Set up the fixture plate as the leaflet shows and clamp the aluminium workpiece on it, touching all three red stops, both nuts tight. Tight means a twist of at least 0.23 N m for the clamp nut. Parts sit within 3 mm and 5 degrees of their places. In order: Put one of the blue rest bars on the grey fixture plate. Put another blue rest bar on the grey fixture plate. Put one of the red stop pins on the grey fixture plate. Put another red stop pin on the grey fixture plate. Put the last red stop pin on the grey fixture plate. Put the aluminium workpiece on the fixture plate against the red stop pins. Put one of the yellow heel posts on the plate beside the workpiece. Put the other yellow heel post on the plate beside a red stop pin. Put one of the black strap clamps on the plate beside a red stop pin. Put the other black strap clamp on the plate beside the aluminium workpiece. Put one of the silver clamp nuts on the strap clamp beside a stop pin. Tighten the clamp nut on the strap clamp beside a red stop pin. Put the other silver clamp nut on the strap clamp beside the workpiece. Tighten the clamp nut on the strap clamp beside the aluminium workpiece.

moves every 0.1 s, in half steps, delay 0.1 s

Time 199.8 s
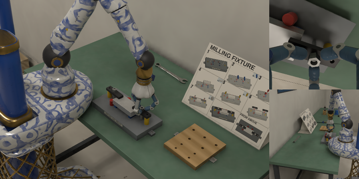C536 R517779586500600499580500440024t500479633i518510633m483510633e470655610

R500500500502388501500
R500500500502386501500
R500500500500388500500
R500500500500388500500
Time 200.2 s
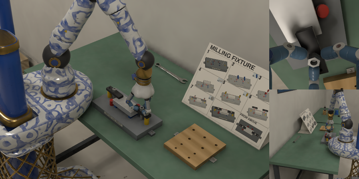C536 R517779586500600500599500511024t500479633i518510633m483510633e468654605

R500498500500388500500
R500498500500388500500
R500500500500386500500
R500500500502388501500
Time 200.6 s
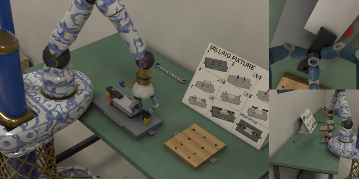C536 R517779586500600499548501588024t500479633i518510633m483510633e467654600

R500500500502388501500
R500500500501388498500
R499500502501388498500
R500498500500388500500
